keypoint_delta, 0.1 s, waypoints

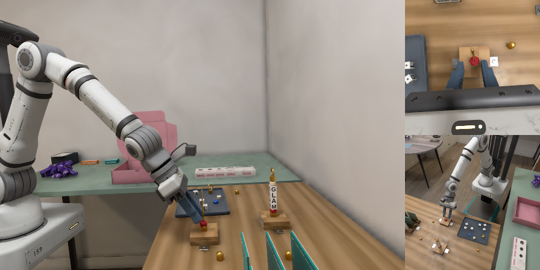R -30 267 577, 53 85 0, 0 0 -100, 31. Camera 329, -1 11 99, 100 6 0

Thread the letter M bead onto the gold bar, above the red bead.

R487494521501501500500501500
